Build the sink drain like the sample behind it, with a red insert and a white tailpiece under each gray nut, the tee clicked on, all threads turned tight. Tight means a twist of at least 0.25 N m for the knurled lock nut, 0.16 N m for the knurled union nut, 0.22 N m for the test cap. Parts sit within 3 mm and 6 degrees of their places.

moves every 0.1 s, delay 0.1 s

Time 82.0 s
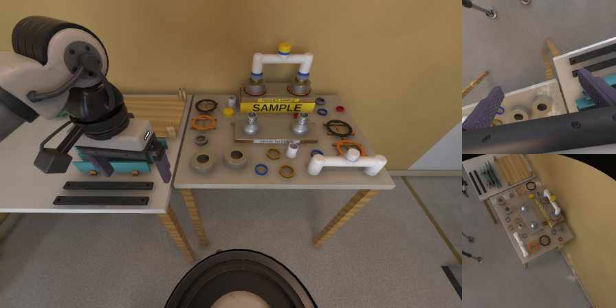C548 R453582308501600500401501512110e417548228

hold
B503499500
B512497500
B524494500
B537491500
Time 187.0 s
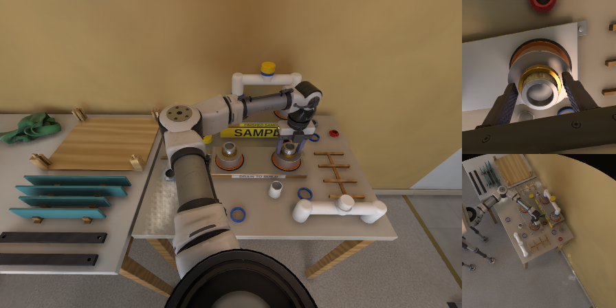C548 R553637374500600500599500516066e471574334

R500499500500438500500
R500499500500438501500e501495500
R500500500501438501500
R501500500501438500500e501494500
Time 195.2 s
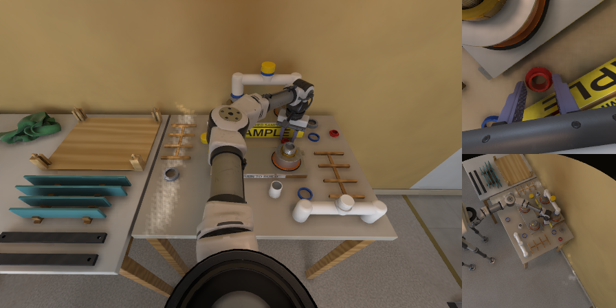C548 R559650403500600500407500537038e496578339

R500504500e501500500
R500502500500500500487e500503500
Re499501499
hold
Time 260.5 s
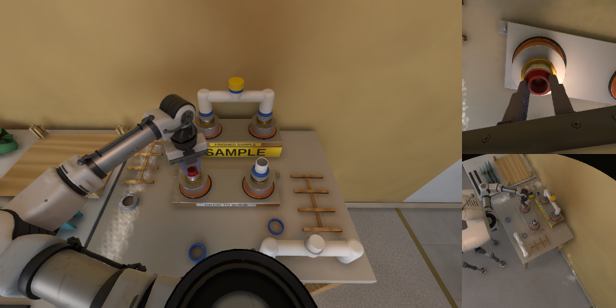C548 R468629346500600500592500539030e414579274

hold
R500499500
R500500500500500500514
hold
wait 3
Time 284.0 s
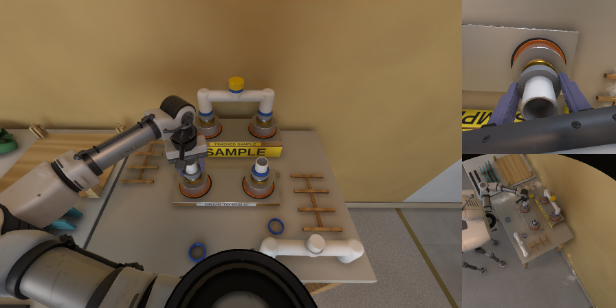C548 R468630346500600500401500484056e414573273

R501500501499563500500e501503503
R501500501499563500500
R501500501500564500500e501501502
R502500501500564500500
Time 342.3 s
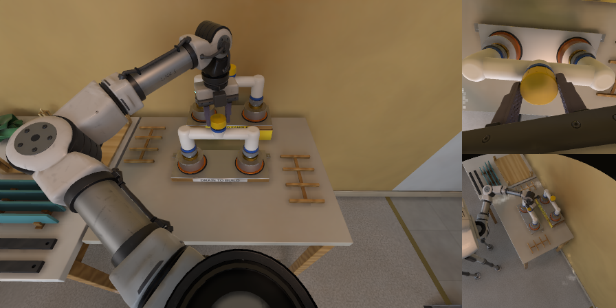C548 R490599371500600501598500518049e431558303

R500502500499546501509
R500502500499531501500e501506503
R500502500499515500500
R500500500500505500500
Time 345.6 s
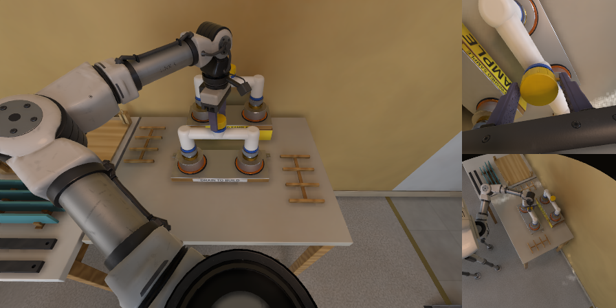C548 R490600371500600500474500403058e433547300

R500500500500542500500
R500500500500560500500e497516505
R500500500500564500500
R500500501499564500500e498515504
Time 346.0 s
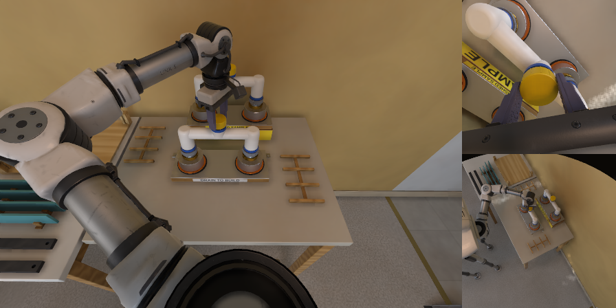C548 R490600370500600500438500422049e432551301

R500500501499564500500
R500500501499564500500e500513505
R500500501499564500500e500510504
R500500501499564500500e501496500
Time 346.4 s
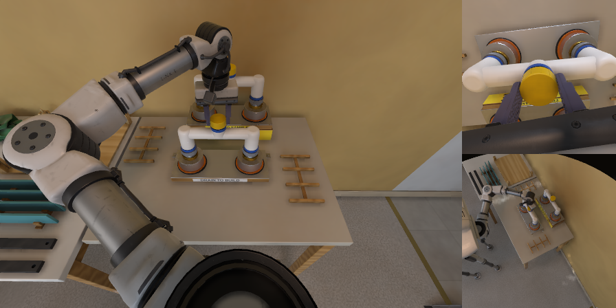C548 R490600370500600500400500501049e431558303

R501500501500563500500e501496500
R501500501500563500500
R501500501499564500500e500500500
R501500501499564500500e501495499
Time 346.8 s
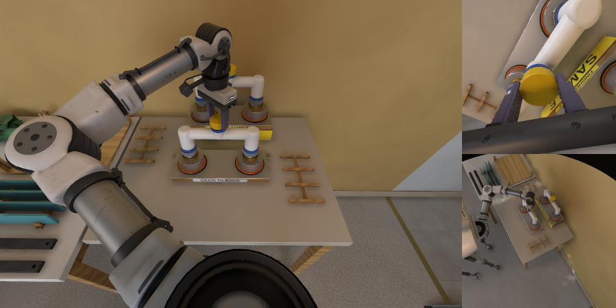C548 R490600371500600500438500578049e431559303

R501500500499564500500
R501500500499564500500e501502502
R501500500499564500500e501495500
R501500500499563500500e501498501
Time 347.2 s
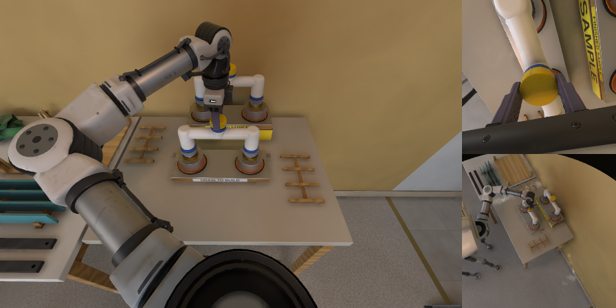C548 R490600370500600501523499597049e431559303

R501500500499563501500e501502502
R501500500499564501500e502496501
R501500500499564501500e502496501
R500500500499564501500
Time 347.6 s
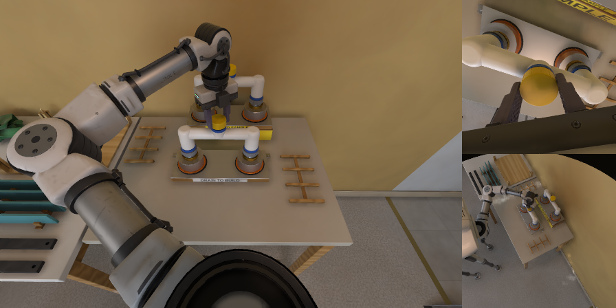C548 R490600371501600501590499543049e431559303

R500500500499561501510e501508504
R500500500499548501500
R500499500500531501500
R500499500500515501500
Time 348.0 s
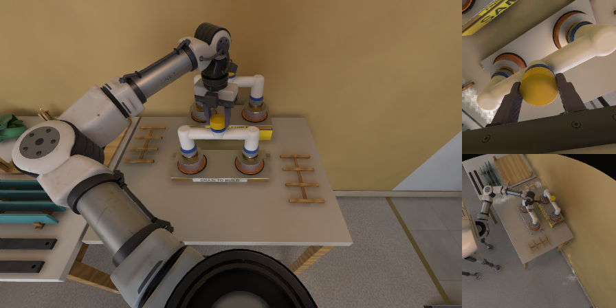C548 R490600371501600500593499463049e431561304

hold
R500500500500501501500
hold
hold
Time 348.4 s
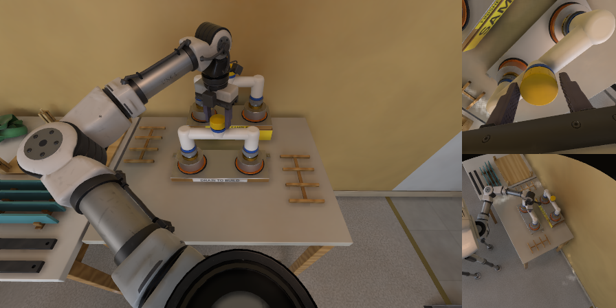C548 R490600371500600500587500451059e431562304

hold
R500500500500475500500e500494498
R500500500500450500500
R500500500500437500500e501487497
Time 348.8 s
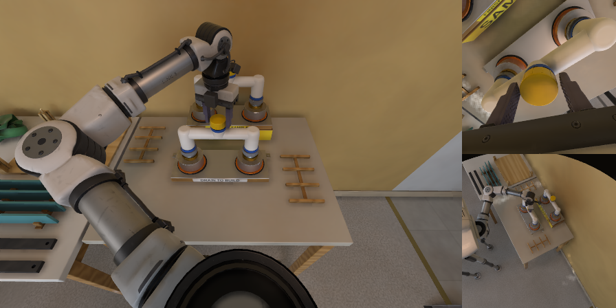C548 R490600371500600500596500471059e431561304

R500500500501437500500
R500500500501437500500e500486495
R500500499500437500500e502484496
R500500500500436500500
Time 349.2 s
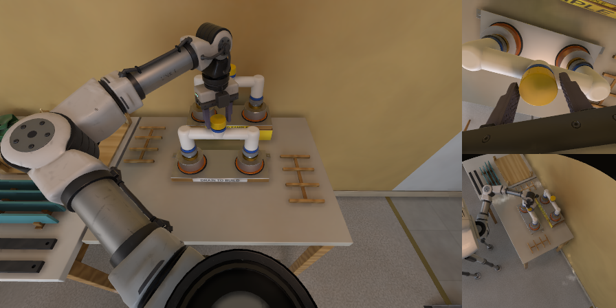C548 R490600371500600500583500556059e431556303

R500500500500436500500e502484495
R500500500501436500500
R500499500501437500500e504481495
R500500500500437500500e502492498
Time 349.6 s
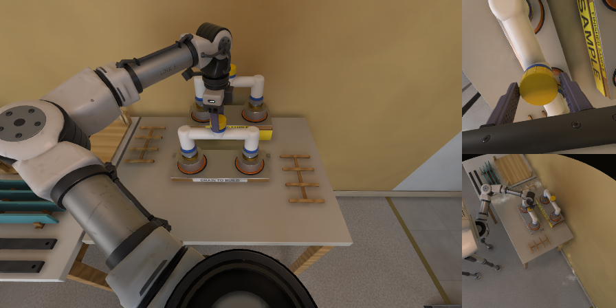C548 R490600371500600500507500600059e432550301

R500500500500436500500
R501500500500436500500
R500499500501437500500e500502501
R500500500500437500500
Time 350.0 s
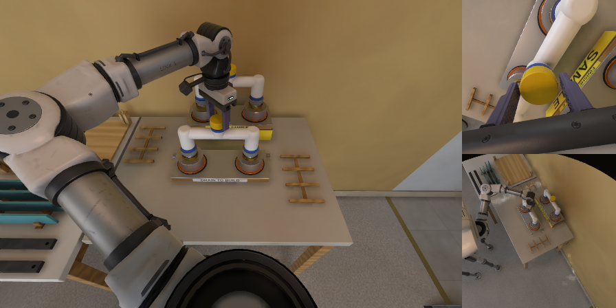C548 R490600371500600500426500568059e433546300

R500501500500436500500e499505502
R500500500500436500500
R500500500501437500500e499502500
R500500500501437501500e500501500
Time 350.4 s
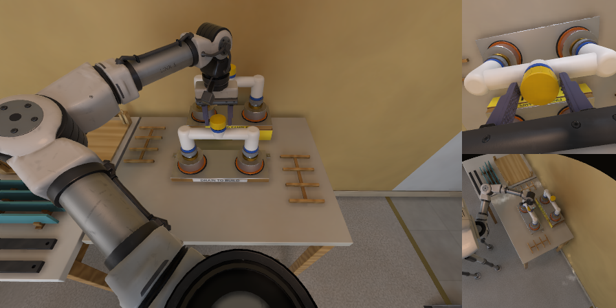C548 R490600371500600500403500474059e433547300

R500500500500436500500
R500500500500436500500e500500500
R500500500501439500485
R500500500501453500500
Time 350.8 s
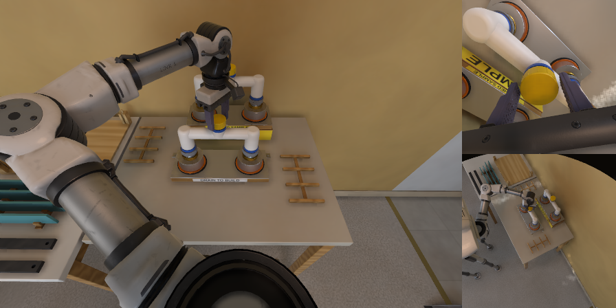C548 R490600371500600500450500413059e433547300

R500500500500473500500e500500500
R500500500499509500500
R500500500499542500500
R500500500500560500500
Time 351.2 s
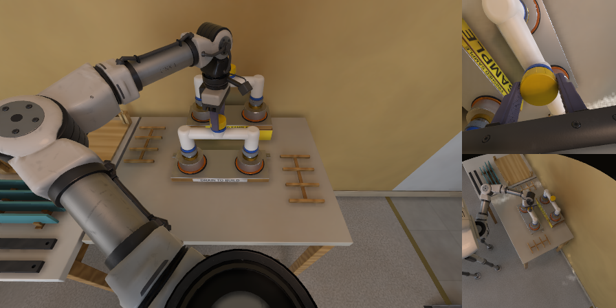C548 R490600371500600500466500406049e433548301

R500500501500564500500e497516504
R500500501499564500500
R500500501499564500500e500512505
R500500501499564500500
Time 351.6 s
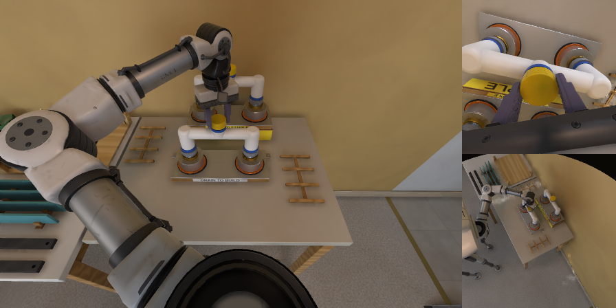C548 R490600370500600500405500467049e431555302

R500500501500564500500e500511504
R500500501500564500500e500505502
R501500501500564500500e501499501
R501500501499564500500e501493499
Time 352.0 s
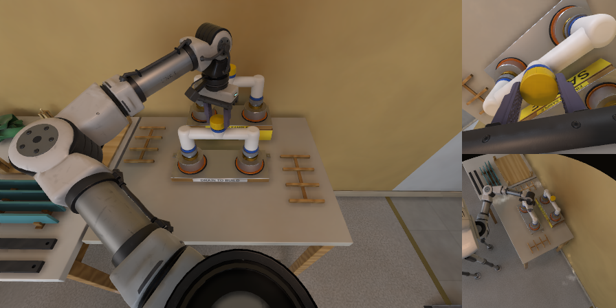C548 R490600370500600500416500554049e431559303

R501500501499564500500e502496501
R501500501499564500500e501503502
R501500501499564500500e501497500
R501500500499564500500e501499501
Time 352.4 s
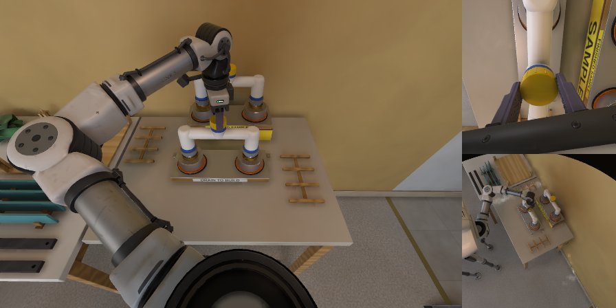C548 R490600371500600500489500599049e431559303

R501500500499564500500e500505502
R501500500499564500500e501499501
R501500500499564500500e501496500
R501500500498564500500e501502502
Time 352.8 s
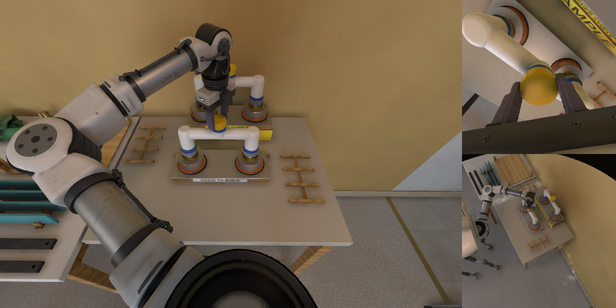C548 R490600371500600501571499570049e431559303

R501500500498564501500e502499502
R501500500499563501500e502496501
R501500500500561501510e501499501
R500500500500548501509
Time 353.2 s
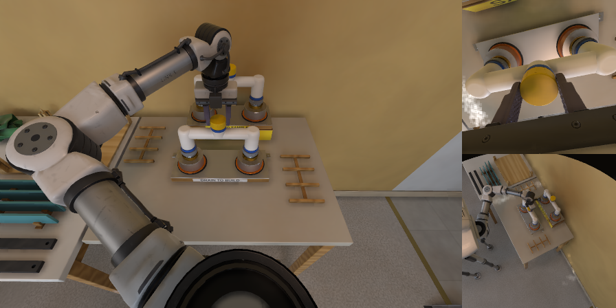C548 R490600371501600500599499489049e431558303

R500500500500532501500
R500500500500515501500
R500500500500505501500
hold
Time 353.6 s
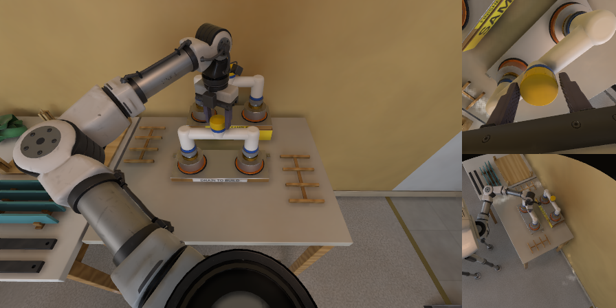C548 R490601371500600500587500451058e431561304

hold
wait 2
R500500500500475500500e500491497
R500500500500451500500
R500499500500438500500e501486496
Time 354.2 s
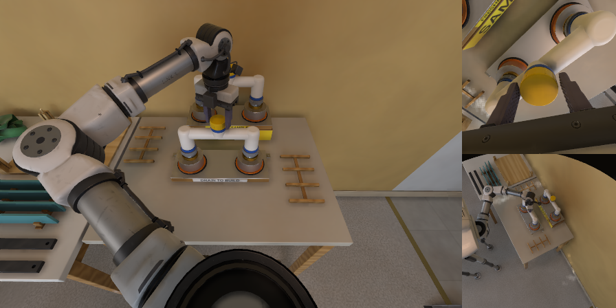C548 R490601371500600500592500461058e431559304

R500500500501438500500
R500500500501437500500e501485495
R500500499501437500500e502483495
R500499499500437500500e503482495
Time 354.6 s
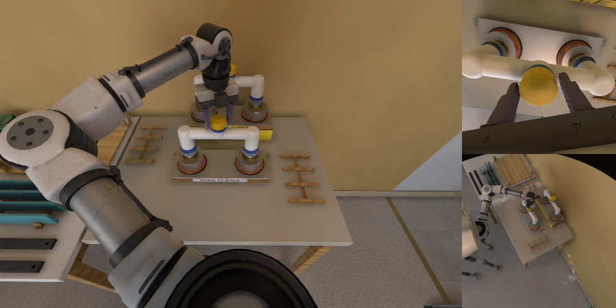C548 R490601371500600500589500546058e431554302

R500500500500437500500e504483496
R500500501500437500500
R500500500501437500500e500497499
R500500500501437500500
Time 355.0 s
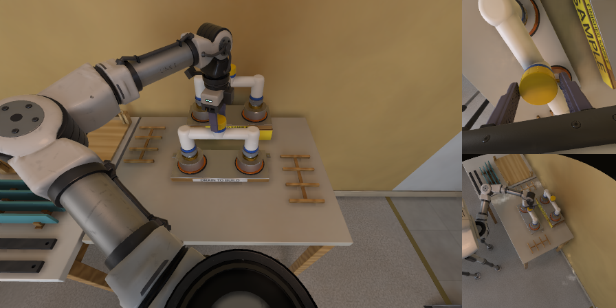C548 R490600371500600500509500600058e433547300

R500500500500437500500e499504501
R500500500500437500500
R500500500500437500500
R500500500501437500500e500500500
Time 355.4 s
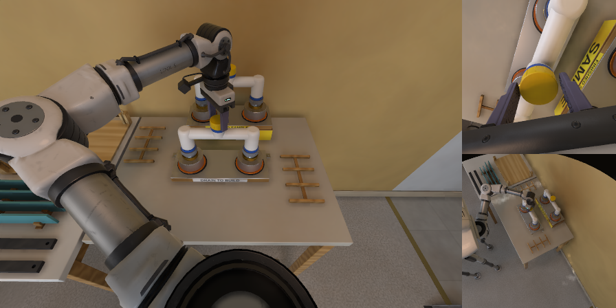C548 R490600371500600500436500577058e433548300

R500500500501437500500
R500501500500437500500e499505502
R500499500500437500500
R500500500500437500500e501499500
